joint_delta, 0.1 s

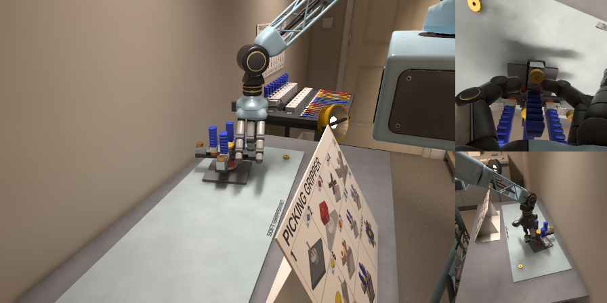R joints 76 75 54 118 -93 51 -71, 523 -274 116, 1 0 -100, -34 94 0, 31, tips 0 -27 158, 30 125 157, 0 27 161, -30 124 157. Torso joints 698. Camera 174 515 505, 44 -79 -43, -88 -47 -4

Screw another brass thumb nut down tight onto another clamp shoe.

R498497498509497498466501t500499500m500499499r500500500
